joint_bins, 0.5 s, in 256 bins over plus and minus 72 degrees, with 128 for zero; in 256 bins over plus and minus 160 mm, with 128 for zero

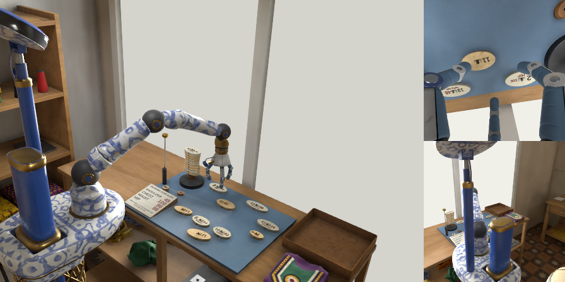R joints 24 51 -4 61 3 68 -76, 598 -263 985, 0 0 -100, 67 74 0, 84, tips 0 -50 147, 43 25 147, -43 25 147. Torso joints 579. Base. Camera -706 -1250 1960, 70 57 -43, 64 -77 4

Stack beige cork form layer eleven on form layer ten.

137 143 132 122 125 119 104 151 128 128 128 128 128 128 128 128 128 128 128 128 128
